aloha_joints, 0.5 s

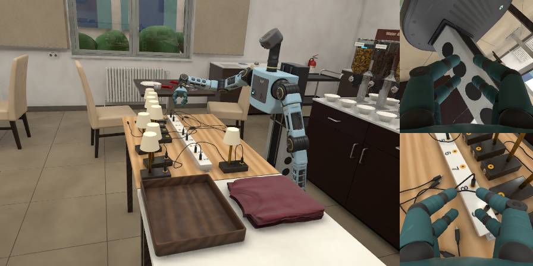R joints 27 58 -12 74 109 -85 15, 523 -365 935, 28 75 -60, 94 -35 0, 26, tips 18 -21 131, 19 21 131, -19 21 131, -19 -21 131. L joints -6 33 -97 33 7 51 -146, -26 223 473, -10 -77 -63, 66 -53 53, 17, tips 19 17 131, 19 -17 131, -19 -16 131, -19 17 131. Torso joints 667. Base. Camera 966 1540 1465, -29 -89 -36, -96 28 7
[-0.097, 0.578, -1.698, 0.574, 0.116, 0.882, -2.546, 0.15, 0.019, 0.017, 0.131, 0.019, -0.017, 0.131, -0.019, -0.016, 0.131, -0.019, 0.017, 0.131, 0.479, 1.011, -0.202, 1.287, 1.900, -1.490, 0.260, 0.23, 0.018, -0.021, 0.131, 0.019, 0.021, 0.131, -0.019, 0.021, 0.131, -0.019, -0.021, 0.131, 0.667, 0.000, 0.000, 0.000]

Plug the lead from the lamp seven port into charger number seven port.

[-0.097, 0.577, -1.699, 0.573, 0.116, 0.882, -2.545, 0.16, 0.019, 0.016, 0.131, 0.019, -0.017, 0.131, -0.019, -0.017, 0.131, -0.019, 0.017, 0.131, 0.436, 0.883, -0.146, 0.840, 2.036, -1.694, -0.212, 0.23, 0.018, -0.021, 0.131, 0.019, 0.021, 0.131, -0.019, 0.021, 0.131, -0.019, -0.021, 0.131, 0.667, 0.000, 0.000, -0.001]
